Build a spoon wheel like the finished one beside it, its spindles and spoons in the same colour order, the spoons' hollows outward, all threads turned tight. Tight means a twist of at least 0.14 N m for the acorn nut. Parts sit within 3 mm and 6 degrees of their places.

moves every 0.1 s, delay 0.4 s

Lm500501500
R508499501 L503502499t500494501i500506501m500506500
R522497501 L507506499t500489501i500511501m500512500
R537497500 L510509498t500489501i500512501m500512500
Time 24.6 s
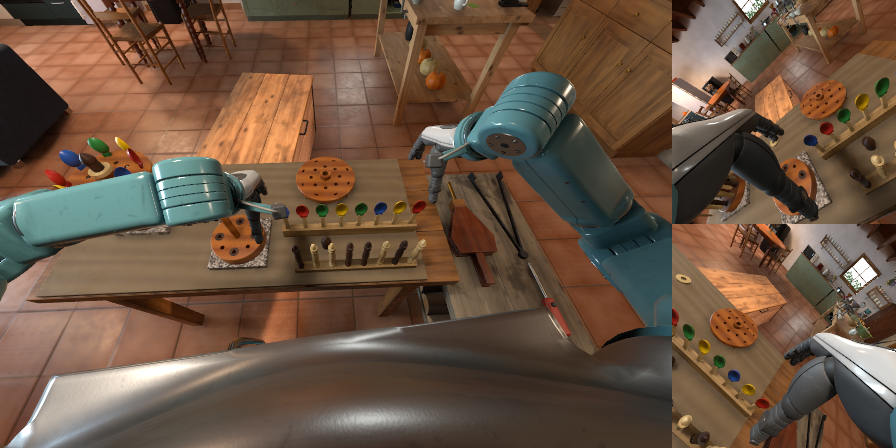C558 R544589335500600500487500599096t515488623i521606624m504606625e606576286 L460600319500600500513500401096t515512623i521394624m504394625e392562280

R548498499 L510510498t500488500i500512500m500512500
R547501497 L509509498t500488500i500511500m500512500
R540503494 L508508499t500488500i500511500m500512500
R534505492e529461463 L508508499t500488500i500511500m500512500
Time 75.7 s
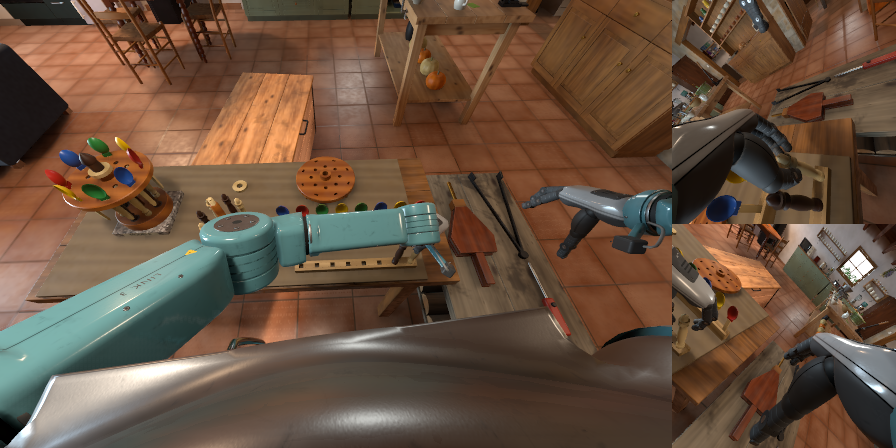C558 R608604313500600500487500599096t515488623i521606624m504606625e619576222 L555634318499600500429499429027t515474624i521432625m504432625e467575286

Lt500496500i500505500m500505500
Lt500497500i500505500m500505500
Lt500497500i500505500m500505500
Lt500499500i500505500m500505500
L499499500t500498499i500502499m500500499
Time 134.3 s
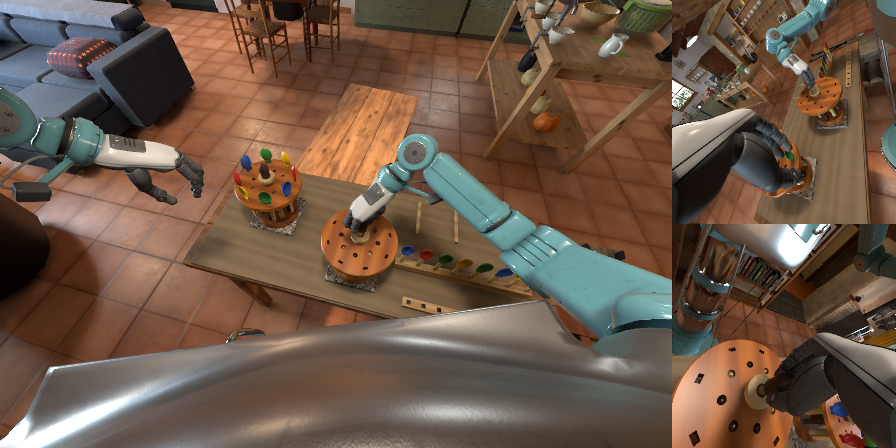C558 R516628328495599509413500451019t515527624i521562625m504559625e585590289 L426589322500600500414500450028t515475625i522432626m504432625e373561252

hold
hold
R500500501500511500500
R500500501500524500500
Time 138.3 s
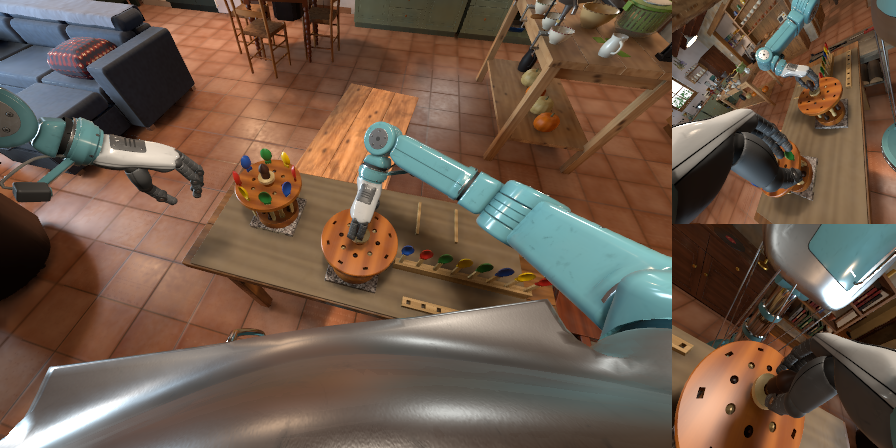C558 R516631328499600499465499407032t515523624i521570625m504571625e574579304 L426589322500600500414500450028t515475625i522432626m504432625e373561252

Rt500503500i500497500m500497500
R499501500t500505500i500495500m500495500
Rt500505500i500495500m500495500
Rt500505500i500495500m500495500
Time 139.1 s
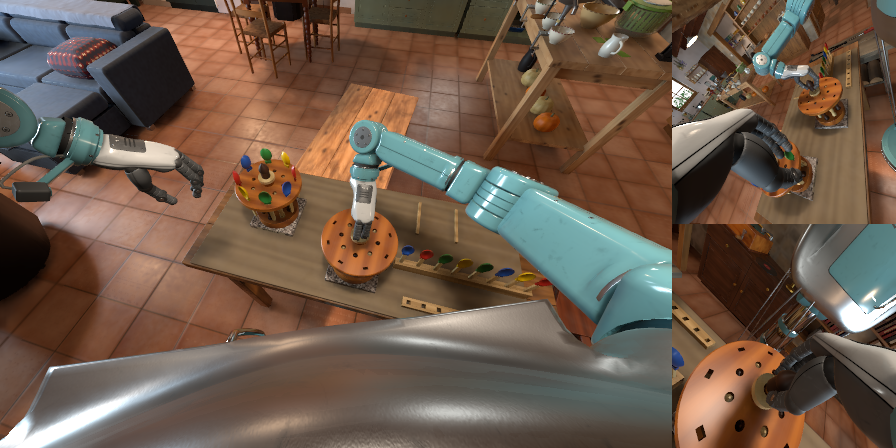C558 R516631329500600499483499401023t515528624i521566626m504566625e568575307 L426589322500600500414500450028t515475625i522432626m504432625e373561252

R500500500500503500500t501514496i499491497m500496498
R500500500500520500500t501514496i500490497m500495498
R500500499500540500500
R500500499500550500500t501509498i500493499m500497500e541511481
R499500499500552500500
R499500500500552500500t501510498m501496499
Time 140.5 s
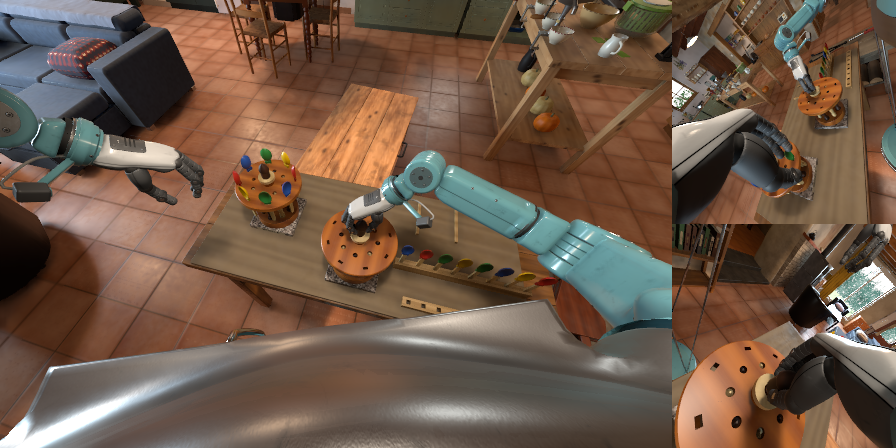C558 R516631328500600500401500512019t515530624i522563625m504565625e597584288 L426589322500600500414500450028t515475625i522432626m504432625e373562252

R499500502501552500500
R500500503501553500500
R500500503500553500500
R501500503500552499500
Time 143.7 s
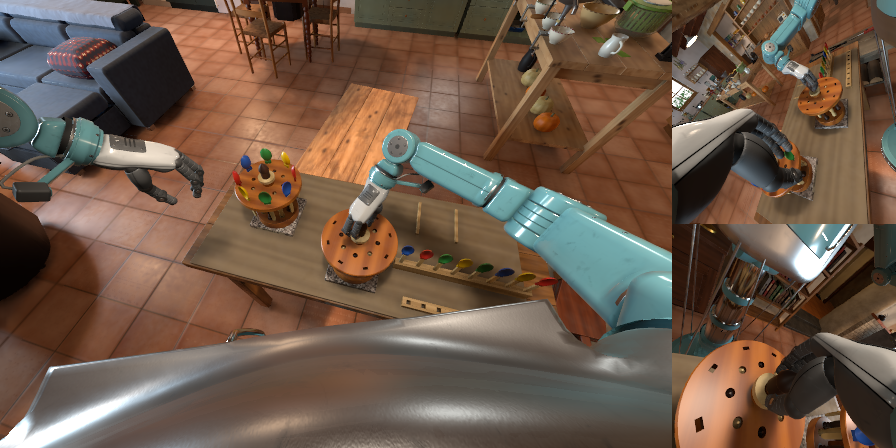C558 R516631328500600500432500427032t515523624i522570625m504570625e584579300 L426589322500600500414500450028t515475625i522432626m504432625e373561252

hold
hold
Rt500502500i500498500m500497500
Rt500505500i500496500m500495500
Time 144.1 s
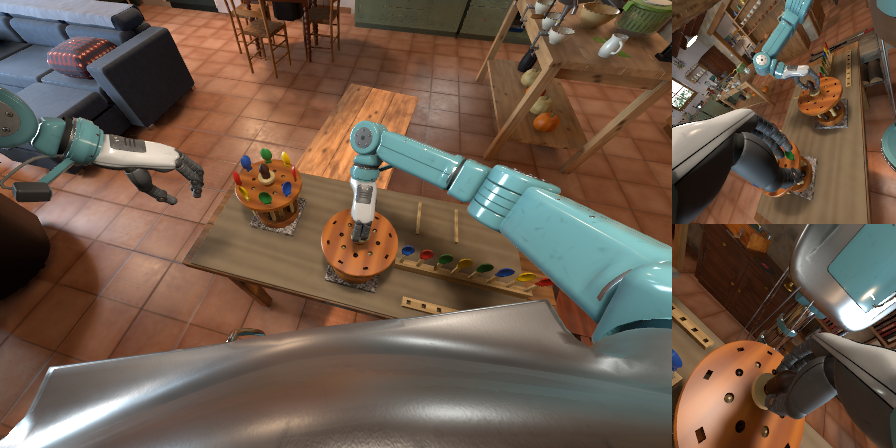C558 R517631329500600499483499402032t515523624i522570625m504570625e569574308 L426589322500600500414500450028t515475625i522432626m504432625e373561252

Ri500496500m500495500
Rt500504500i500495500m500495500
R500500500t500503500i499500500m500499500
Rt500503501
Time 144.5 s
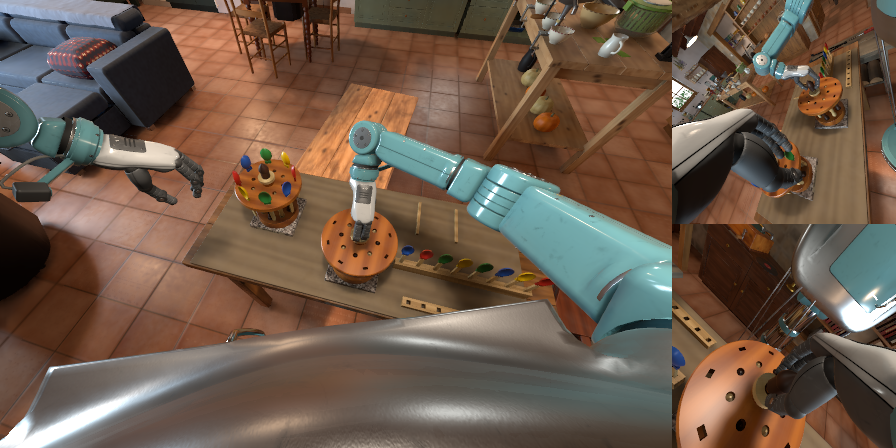C558 R516631329500600500483500401030t515524624i522569625m504569625e568574308 L426589322500600500414500450028t515475625i522432626m504432625e373561252

Rt500502499i500497499m500498499
Rt500507498i500492498m500495498
Rt501512496i500489497m500493498
hold
R500500500500503500500t501513496
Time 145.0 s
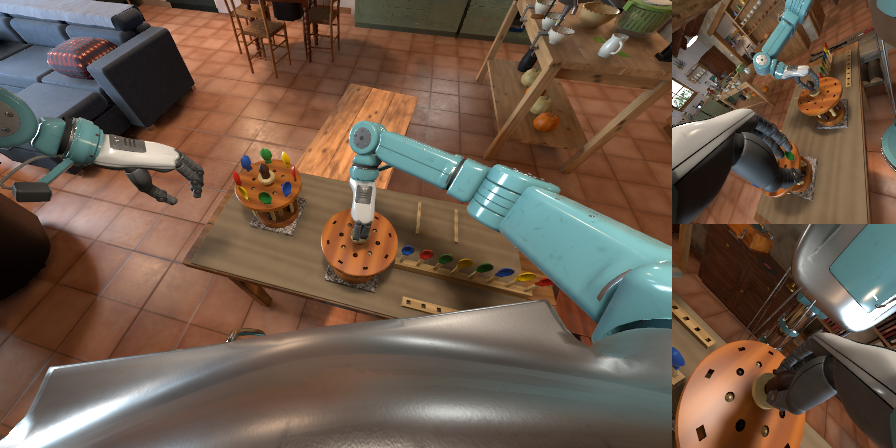C558 R516631329500600500483500401023t515528625i521567625m504566626e568574308 L426589322500600500414500450028t515475625i522432626m504432625e373561252

R500500500500521500500
R500500500500540500500t501512497
R500500499500550501500i499490498e542511481
R500500499500552501500
R500500500500552500500
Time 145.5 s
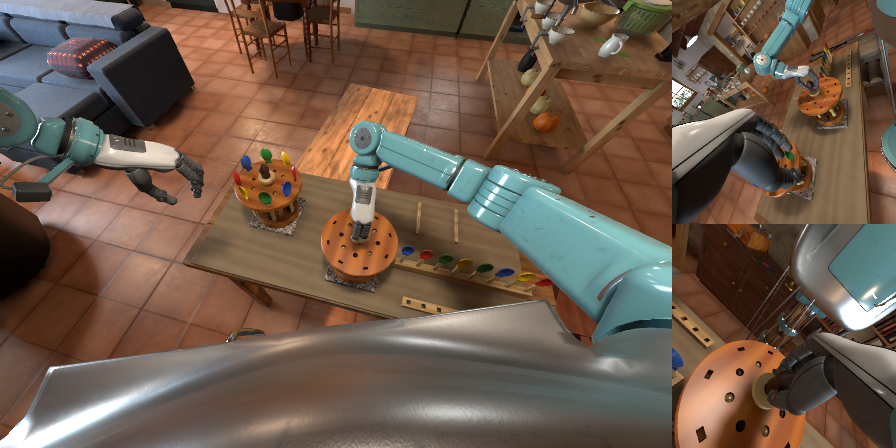C558 R516631329500600500478500402020t515529624i522565625m504564625e568575308 L426589322500600500414500450028t515475625i522432626m504432625e373561252

R500500500500552500500
R499500500500552500500
R499501500500552501500
R499501500500551501500
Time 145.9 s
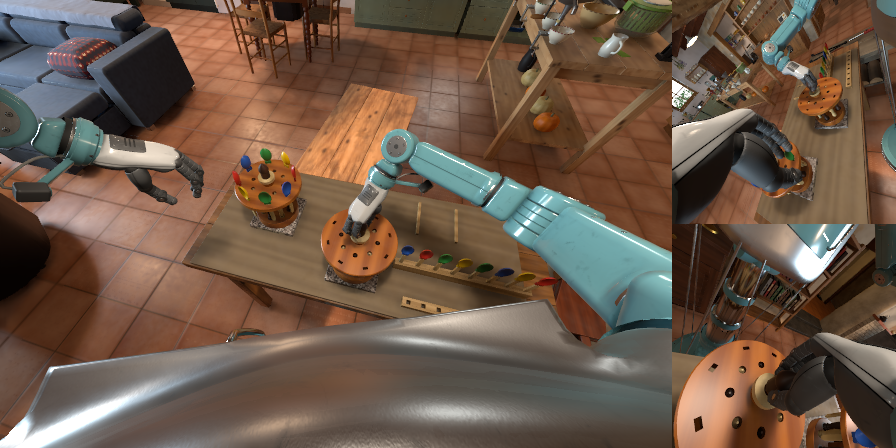C558 R516632328500600500419500441020t515529624i522564626m504563625e584579300 L426589322500600500414500450028t515475625i522432626m504432625e373561252

R499500500500551500500
R499500500500552500500e496524473
R499501501500552501500
R499500501500553501500t503514496i499492497
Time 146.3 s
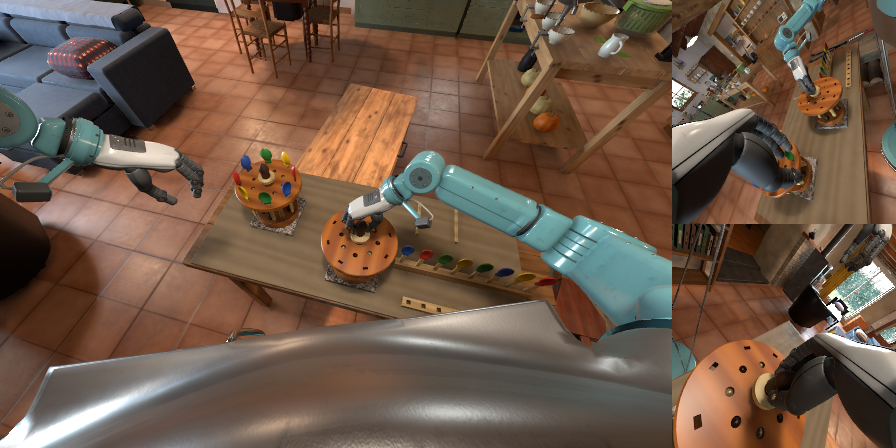C558 R516632328500600500401500512020t515529624i522564626m504563625e597583289 L426589322500600500414500450028t515475625i522432626m504432625e373562252

R499500501500553500500
R499501502500553499500
R499500502500552499500
R499500502500552499500
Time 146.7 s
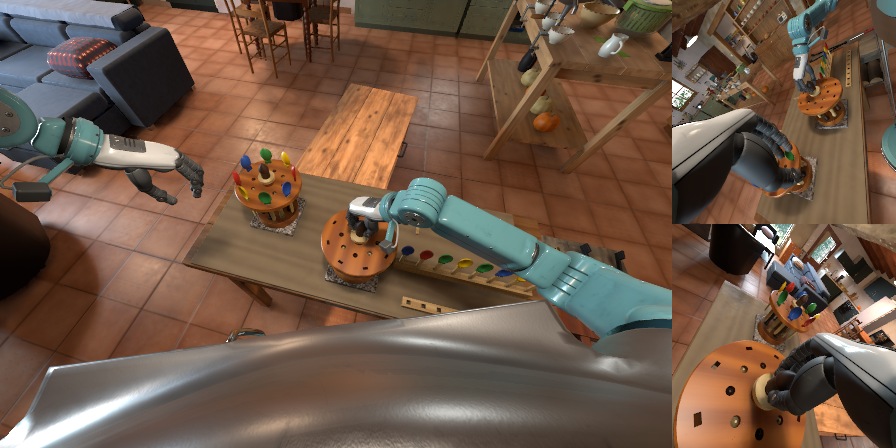C558 R515632328499600500435500576020t514529624i521564626m504563625e597591278 L426589322500600500414500450028t515475625i522432626m504432625e373562252

R499500501500549499500e446511497
R499500501500532499500
hold
hold
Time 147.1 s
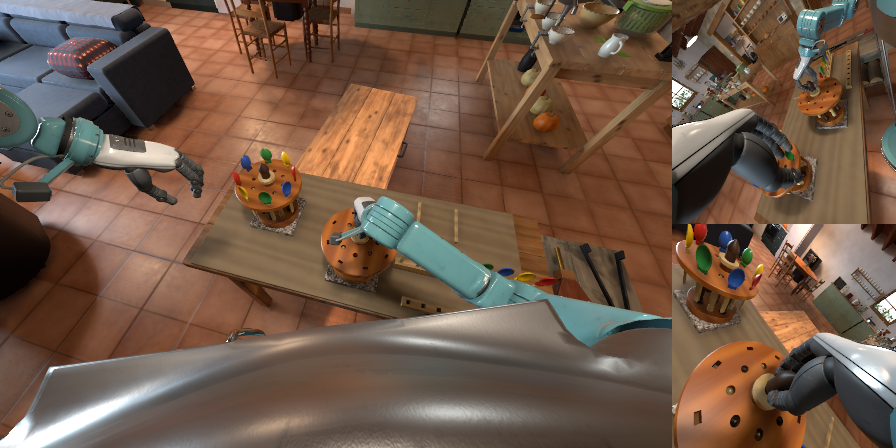C558 R515632329499600500506500600020t515528624i521563625m504562625e579604270 L426589322500600500414500450028t515475625i522432626m504432625e373561252

hold
R499500501500496499500t502511497i500494498m500498499
R499500500500491500500t501504499i500498499m500499499
R499500500499484500500t500499500i500501500m500501500
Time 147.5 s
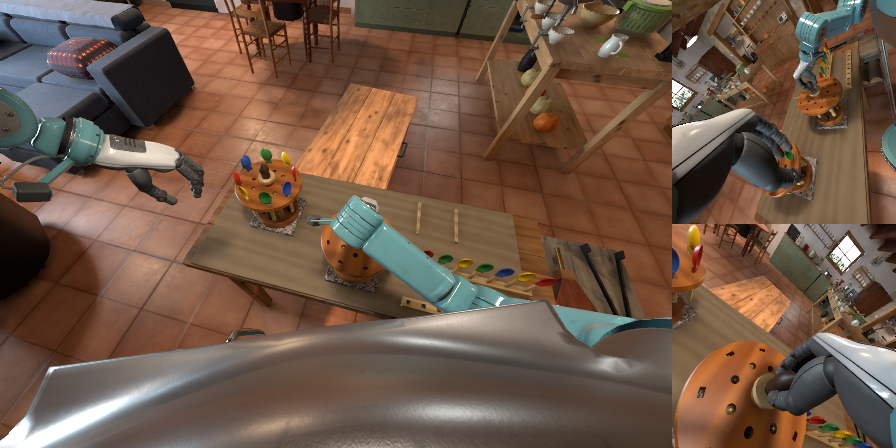C558 R515632329499600501542500591020t514528624i521564625m504563625e564607269 L426589322500600500414500450028t515475625i522432626m504432625e373561252

R500500500499476500500i500501500m500501500
R500500500500463499500t499498500i500502500m500502500
R500501499500452499500t500498500i500502500m500503500
R500500499499447500500t500496500i500504500m500504500e554475515
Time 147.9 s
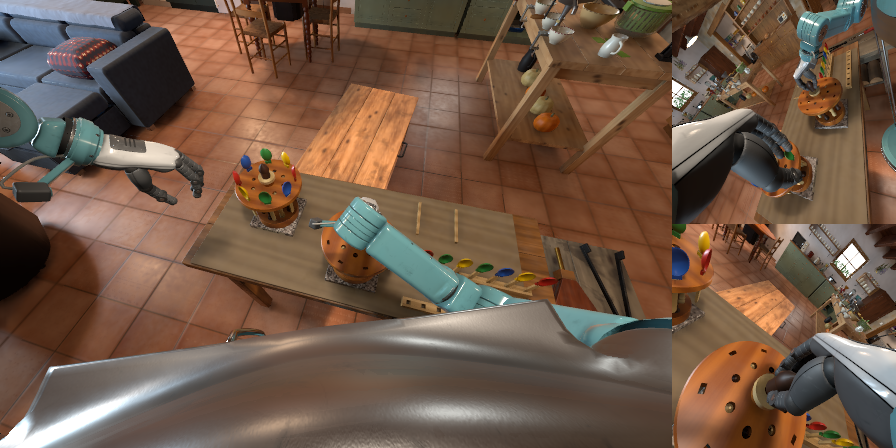C558 R515632329499600501534499594021t515528624i521564625m503563625e566607269 L426589322500600500414500450028t515475625i522432626m504432625e373562252

R501500499499445500500
R501500499499445500500t500498500m500503500
R501501499499445501500t500501500m500503500
R501500500499446501500t500501500i500501500
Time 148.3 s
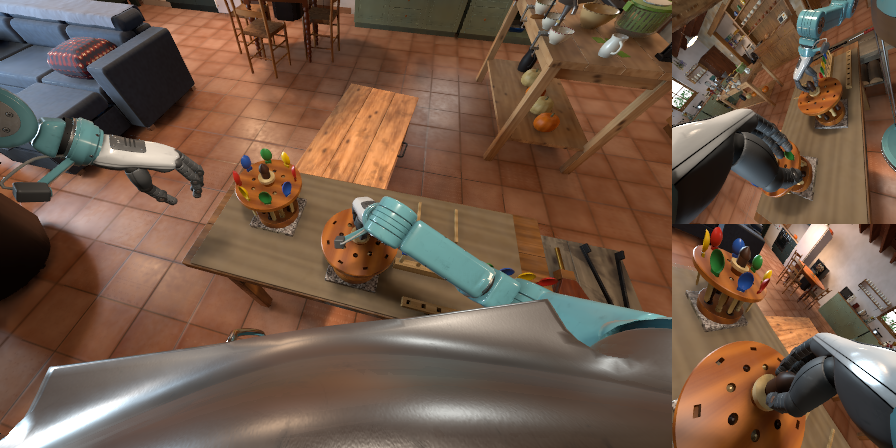C558 R515632329501600501478500598026t515525624i521567625m503566625e581603270 L426589322500600500414500450028t515475625i522432626m504432625e373562252

R502500501499446501500m501501500
R502500501499446500500
R501500501499445500500
R500499501499445501500
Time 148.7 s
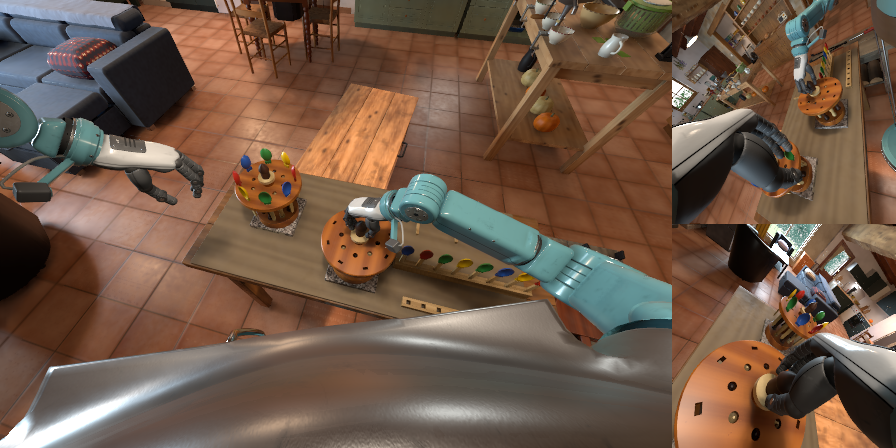C558 R516632328501600500415501552032t515523624i521569625m503570625e598589280 L426589322500600500414500450028t515475625i522432626m504432625e373562252

R500499501500445501500
R500500501500445500500
R500500501500445500500
R500500501500446499500
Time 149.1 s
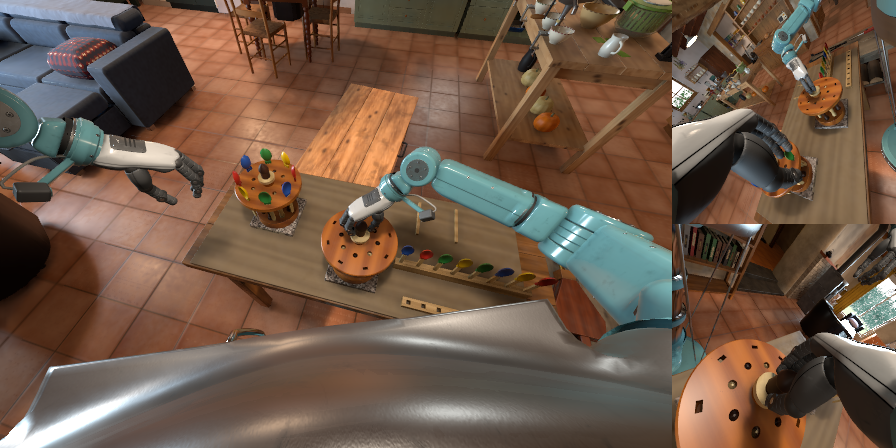C558 R516632328501600500403501476032t515523624i521570625m504571625e596580292 L426589322500600500414500450028t515475625i522432626m504432625e373562252

R500500501500449499500
R500500501500467499500
hold
hold
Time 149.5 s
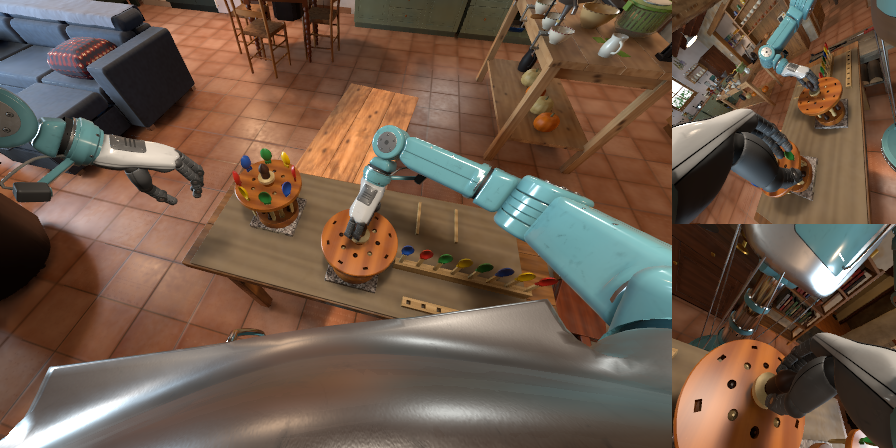C558 R516632328499600500449499414032t515523624i521570625m504571625e580576304 L426589322500600500414500450028t515475625i522432626m504432625e373561252

R501500500
Rt500503500i500498500m500497500
Rt500505500i500496500m500495500
Rm500495500
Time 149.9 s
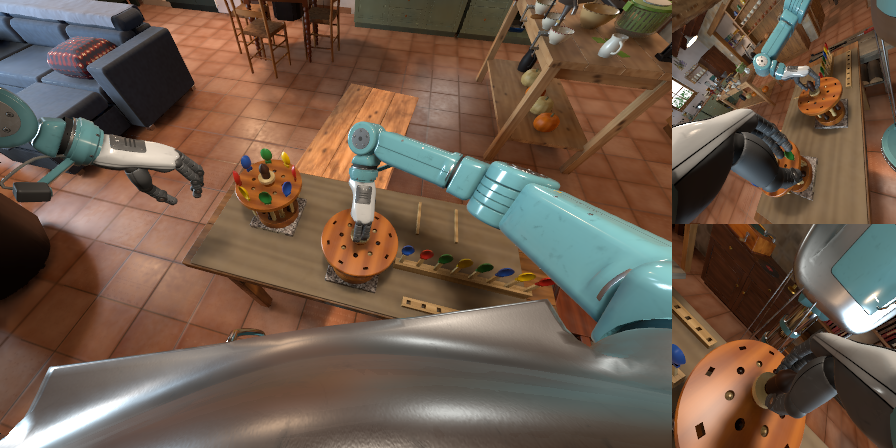C558 R516632329500600499485499401032t515523624i521570625m504571625e568573309 L426589322500600500414500450028t515475625i522432626m504432625e373562252

Rt500504500i500496500m500495500
R500500500t500504500i500501500m499500500
Rt500501500
Rt500504499i500497499m500497499
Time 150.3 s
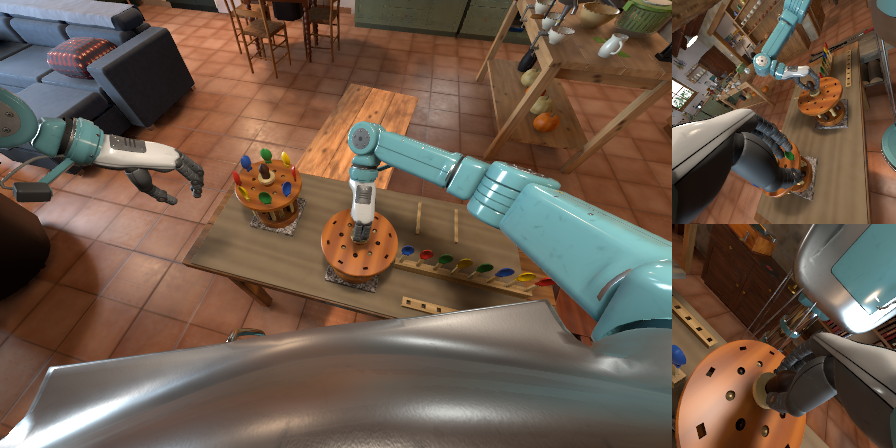C558 R516632329500600500485500401026t515527624i521568625m504567625e568573309 L426589322500600500414500450028t515475625i522432626m504432625e373562252

Rt501509497i499493498m501494498
R500500500500503500500t501513496i499490498m501493498
R500500500500521500500
R500500499500540500500t501510497i500493498m500495498
R500500499500550500500t500508498i500495499m500496499
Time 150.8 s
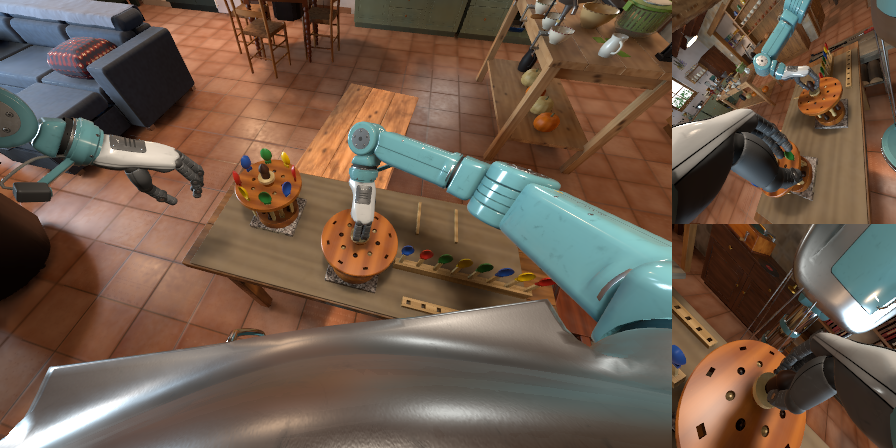C558 R516632329500600500485500401022t515530624i521567625m504566626e568573309 L426589322500600500414500450028t515475625i522432626m504432625e373561252

R500500499500552500500
R499500499500552500500t501509498i499495499e543509475
R499500500500552500500t501508498
R499500500500552501500t501510497i499494498
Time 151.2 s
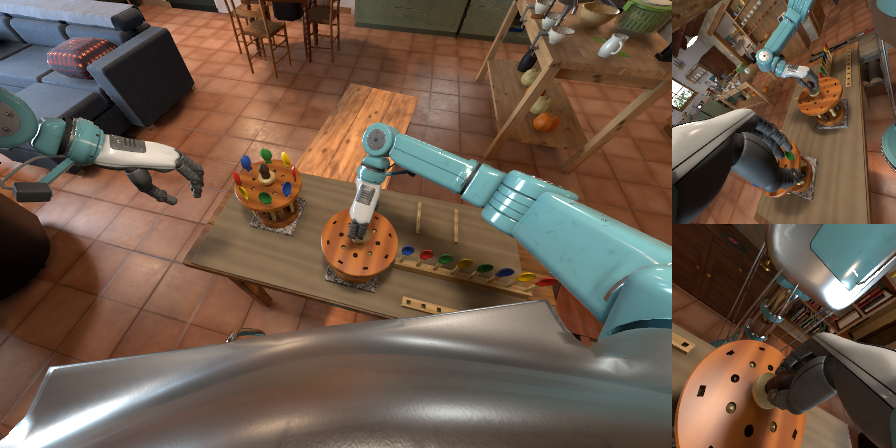C558 R516632328500600500449500414020t515530624i521565625m504565625e574576306 L426589322500600500414500450028t515475625i522432626m504432625e373561252

R499501500500552501500t501512497i499493498m500496498
R499500500500552501500t501513496
R499500500500552500500
R498500501500552500500i500492498e497523474
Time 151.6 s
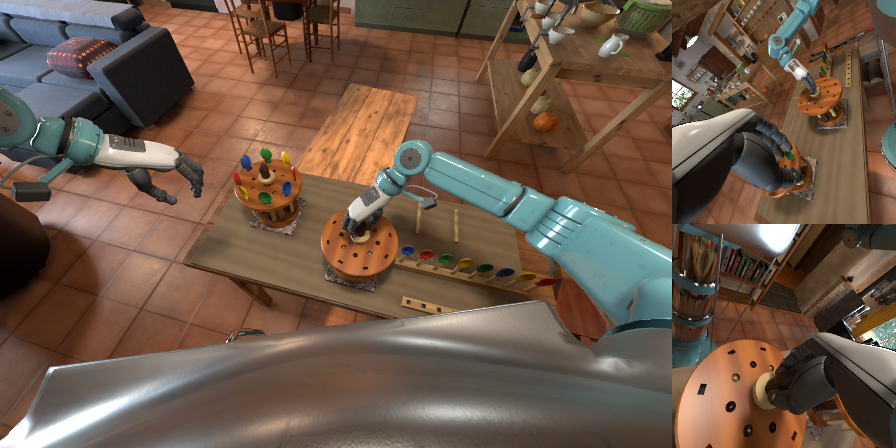C558 R516632328501600500404501473020t515530624i521565625m504565625e592579296 L426589322500600500414500450028t515475625i522432626m504432625e373561252

R498500501500552500500
R499500502501553501500
R499500502501553500500
R499500502500553500500
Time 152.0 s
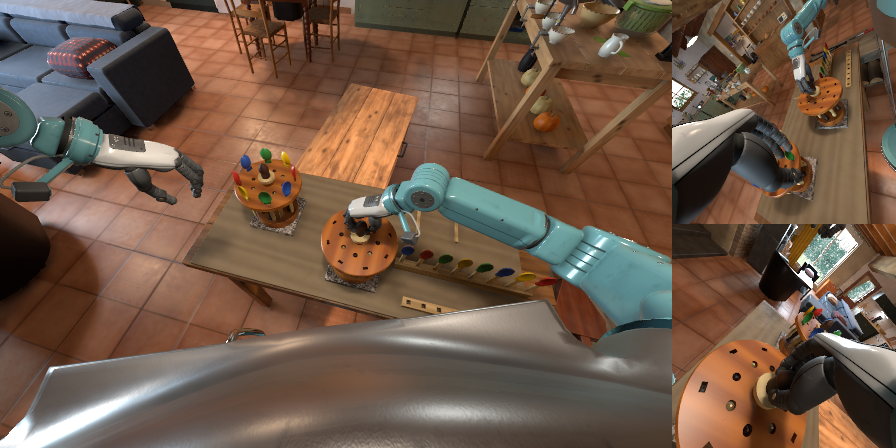C558 R516632328501600500411501546020t514530624i521565625m504565625e601583285 L426589322500600500414500450028t515475625i522432626m504432625e373561252

R499500503500553499500
R500500503500553499500
R500500502500549499500t503514496i499494498e446513497
R500500501500532499500
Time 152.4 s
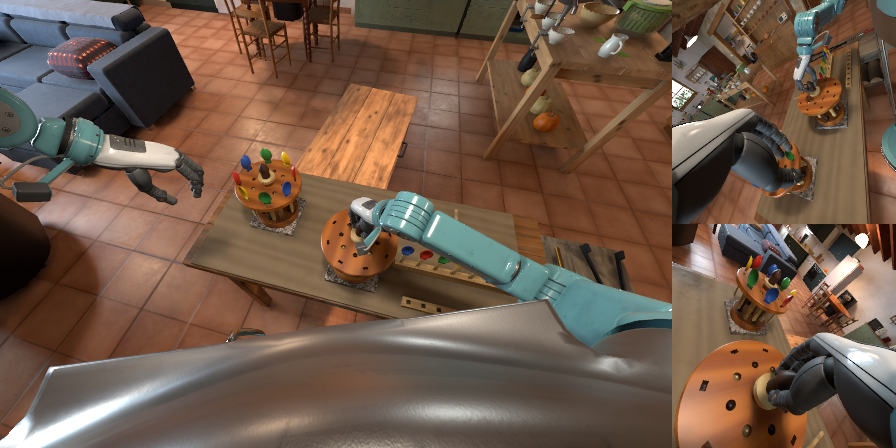C558 R515632328499600500467500594020t514530624i522565625m504564625e591597275 L426589322500600500414500450028t515475625i522432626m504432625e373562252

hold
hold
hold
R500500501500496499500t502510498i499495499m501498500
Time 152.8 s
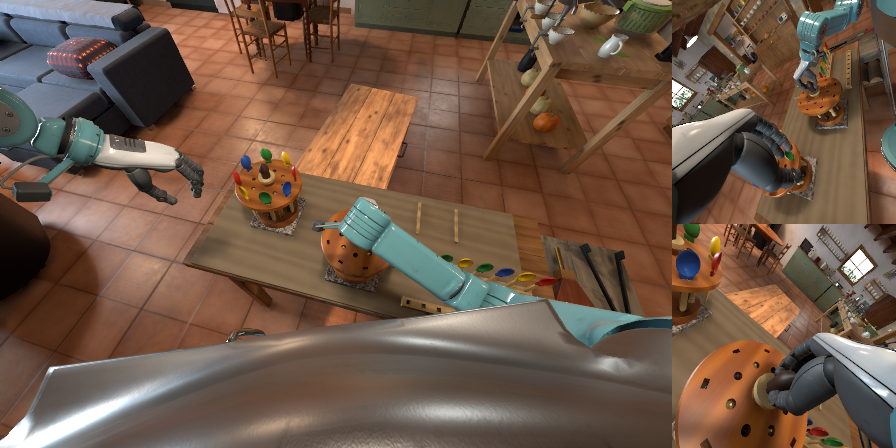C558 R515632329499600500537500593020t514529624i522564625m504564625e569606270 L426589322500600500414500450028t515475625i522432626m504432625e373561252

R500500501499491499500t501503500i500498500m500499500
R500500501499484500500t500499500i500501500m500501500
R500500501500476500500i500501500
R500501500500463500500t499499500i500502500m500502500
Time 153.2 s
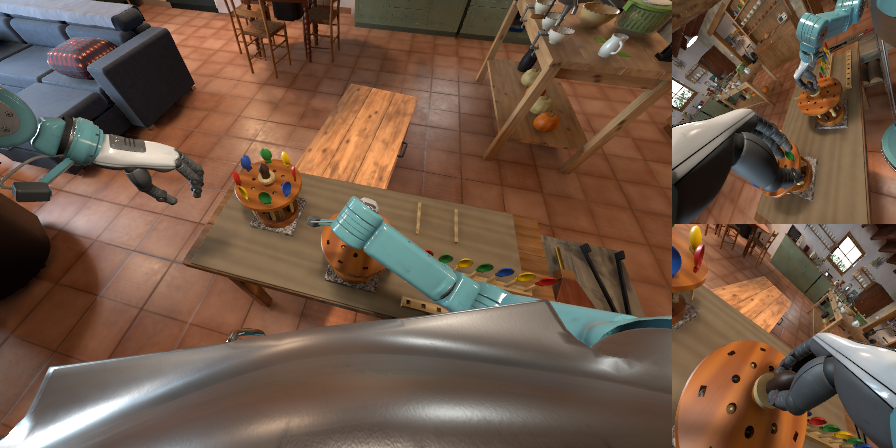C558 R515632329500600501541500591020t514529624i522564625m504564625e566606270 L426589322500600500414500450028t515475625i522432626m504432625e373561252

R500501499500452499500t499499500i500503500m500503500e551481510
R501500499499446499500t499498500m500503500
R502501499499445500500t499499499
R501501499499445501500t500499499m500502500
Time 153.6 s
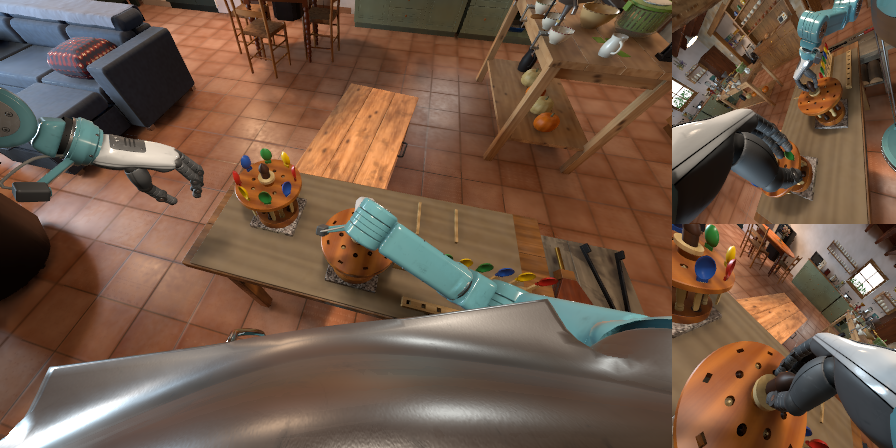C558 R515632329500600501514499599024t515526624i521565625m504565625e572605270 L426589322500600500414500450028t515475625i522432626m504432625e373561252

R501500498499445501500t500499500i500501500m500502500
R501500499499445500500t501499500i500502500
R502500501499445500500
R502500501499445501500
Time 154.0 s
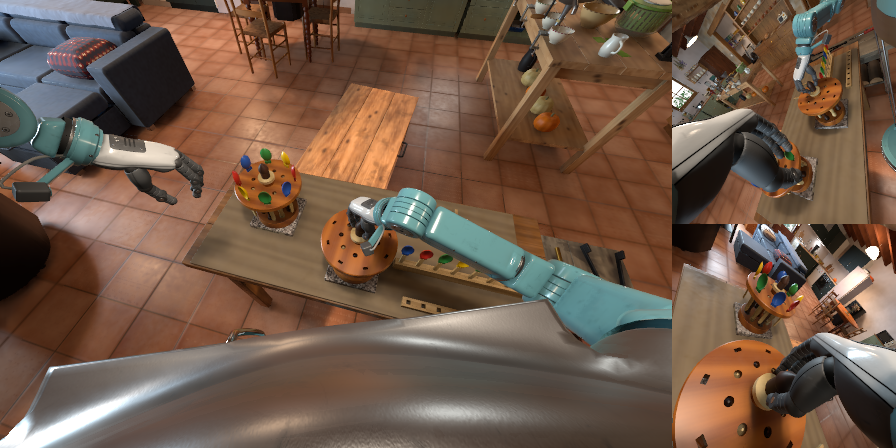C558 R515632328501600500441500581028t514525624i522568625m504568625e592595276 L426589322500600500414500450028t515475625i522432626m504432625e373561252

R501500501499445501500
R500499501499445501500
R500499501500445500500
R500500501500445500500
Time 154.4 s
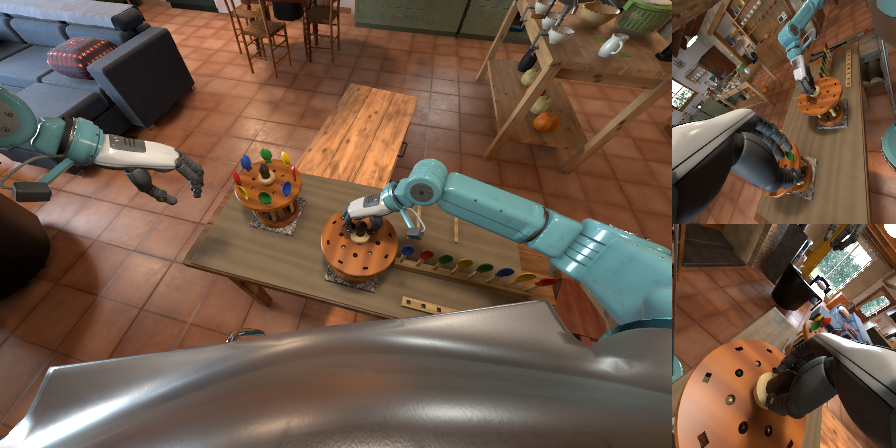C558 R516632328501600500401501515031t515524624i522570625m504570625e600582287 L426589322500600500414500450028t515475625i522432626m504432625e373561252

R500500501500445500500
R500500501500445500500
R500500501500449499500
R500500501500467499500
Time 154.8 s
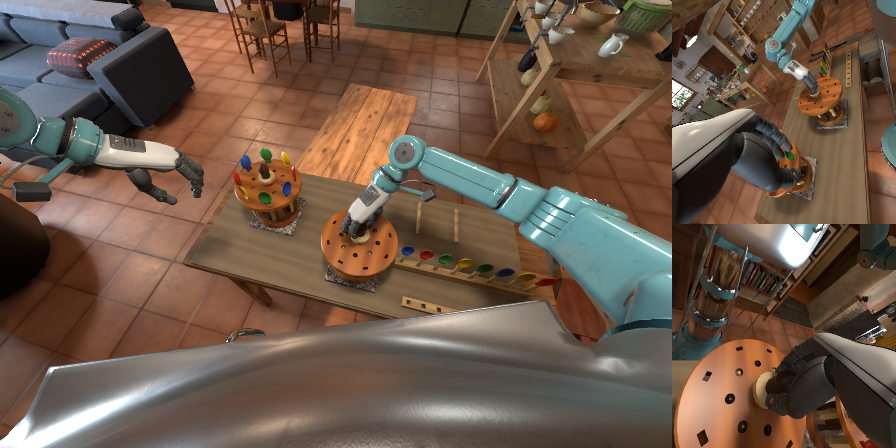C558 R516632328500600500420500439031t515524624i522570625m504570625e589577299 L426589322500600500414500450028t515475625i522432626m504432625e373561252

hold
R501500500501498499500
hold
hold
